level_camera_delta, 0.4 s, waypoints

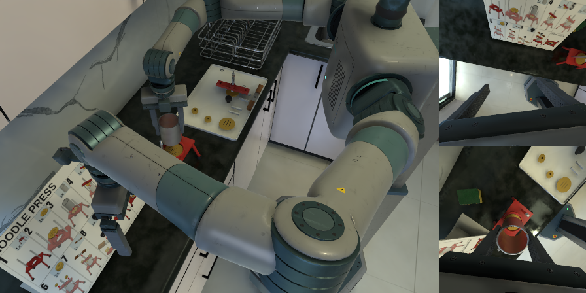R -159 827 752, 0 100 0, 99 0 10, 65. L -184 661 347, 0 100 0, 6 0 100, 128. Camera 1891, 0 77 64, 100 0 0

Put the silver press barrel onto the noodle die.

R501555500500500500496 L500500500
